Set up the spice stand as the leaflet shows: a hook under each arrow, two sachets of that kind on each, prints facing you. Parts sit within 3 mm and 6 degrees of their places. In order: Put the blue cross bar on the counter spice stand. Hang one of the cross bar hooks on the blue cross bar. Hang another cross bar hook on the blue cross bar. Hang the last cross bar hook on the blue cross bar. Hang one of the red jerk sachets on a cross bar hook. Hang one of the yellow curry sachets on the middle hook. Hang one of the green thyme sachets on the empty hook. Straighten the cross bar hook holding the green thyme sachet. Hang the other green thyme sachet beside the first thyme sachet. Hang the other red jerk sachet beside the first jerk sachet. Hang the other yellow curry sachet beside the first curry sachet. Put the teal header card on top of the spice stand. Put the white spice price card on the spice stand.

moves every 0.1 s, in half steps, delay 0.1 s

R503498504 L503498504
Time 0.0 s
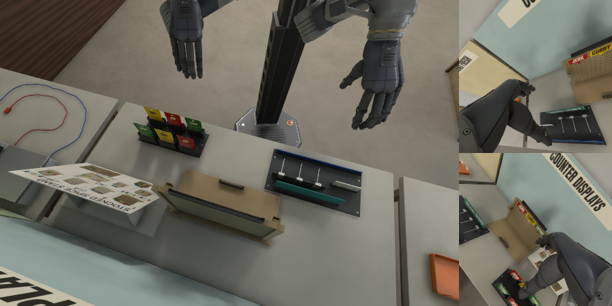C563 R479600375500600500504500400096t515488623i521606624m504606625r487607622l472604602e456612438 L571598333500600500496500600096t515512623i521394624m504394625r487393622l472396602e565600413

B500497495
B501488482
B503476465
B503466450
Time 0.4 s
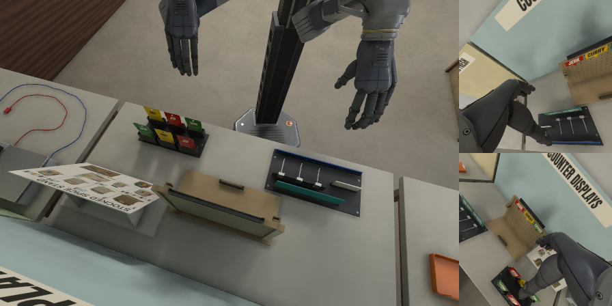C563 R471600379499600500498500400096t515488623i521606624m504606625r487607622l472604602e449612444 L561598333499600500502500600096t515512623i521394624m504394625r487393622l472396602e557600413

B503459440
B503455436
B504456437
B503462443
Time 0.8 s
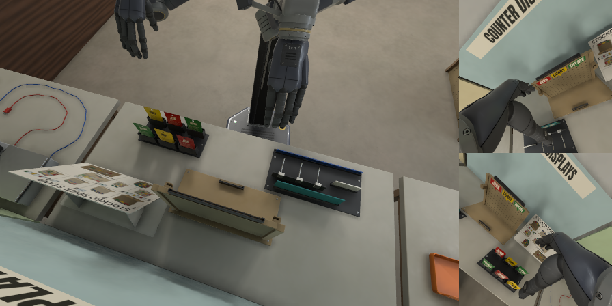C563 R434601400501600500479500402096t515488623i521606624m504606625r487607622l472604602e428612467 L513598336501600500521500598096t515512623i521394624m504394625r487393622l472396602e528600416

L515498501 B502470455
B501480470
B501492487
hold
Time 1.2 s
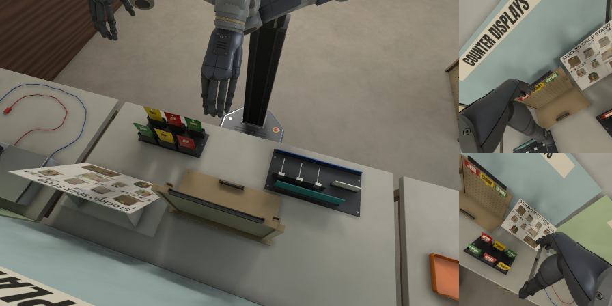C563 R419601413501600500470500405096t515488623i521606624m504606625r487607622l472604602e419612480 L492598343501600500530500595096t515512623i521394624m504394625r487393622l472396602e514600420

hold
hold
hold
hold
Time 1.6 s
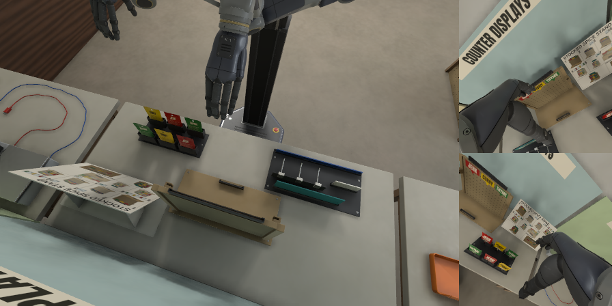C563 R421600412500600501470500405096t515488623i521606624m504606625r487607622l472604602e420612480 L494598341500600500530500595096t515512623i521394624m504394625r487393622l472396602e514600419

hold
R504498500
hold
hold
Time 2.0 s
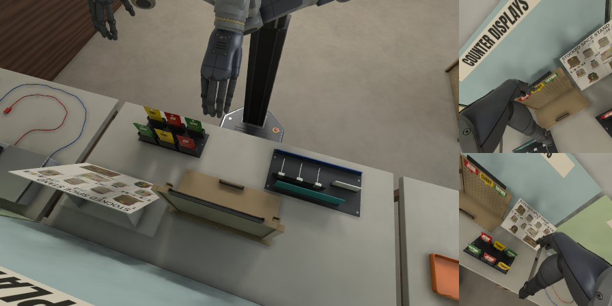C563 R420601412501600500470500405096t515488623i521606624m504606625r487607622l472604602e420612480 L492598342500600500530500595096t515512623i521394624m504394625r487393622l472396602e514600420

hold
R501506503e500508500 L501506503e500506500
R500520504e500522500 L500520504e500520500
R503534504e500536500 L501534503e500536500
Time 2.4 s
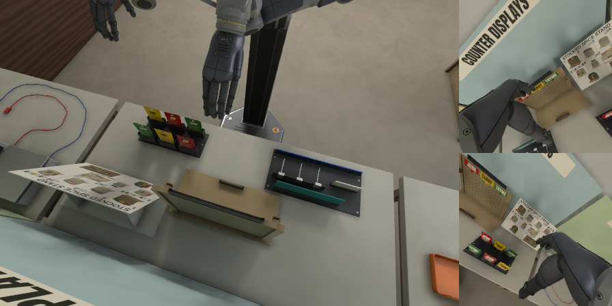C563 R420602412500600500470500405096t515488623i521606624m504606625r487607622l472604602e420613480 L493599342500600500530500595096t515512623i521394624m504394625r487393622l472396602e514600420

R504544500e502546501 L504544502e501544498
R504552500e507552504 L504552500e502552501
R504546502e504548502 L504548500e502546501
R504540502e501544498 L504542502e500542500
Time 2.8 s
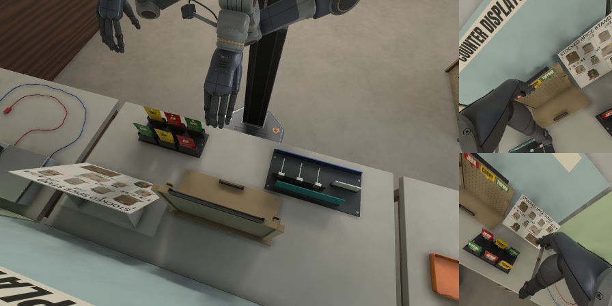C563 R420613412501600500470500405096t515488623i521606624m504606625r487607622l472604602e421623480 L493610342500600500530500595096t515512623i521394624m504394625r487393622l472396602e514610420

R504538502e501540498 L503538504e500540500
R502536501e500538500 L503534504e500536500
R502534501e498536499 L504534502e498536499
R504534502e496536498 L504536502e499538497
